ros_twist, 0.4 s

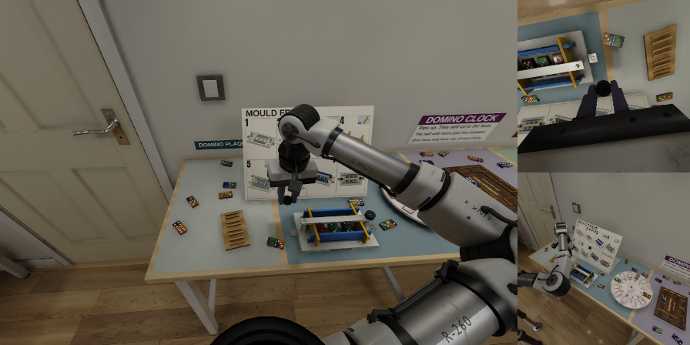R 629 -31 965, 1 1 -100, -24 97 1, 25. Base. Head 6 41. Camera 253 9 1385, 75 8 -66, 10 -99 0

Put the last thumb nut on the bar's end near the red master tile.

twist: {linear: {x: -0.051, y: -0.109, z: -0.025}, angular: {x: -0.02, y: 0.01, z: 0.45}}
gripper: {position: 0.000}
cmd_vel: {linear: {x: 0.000, y: 0.000}, angular: {z: 0.000}}
head: {pan: 0.00, tilt: 0.00}
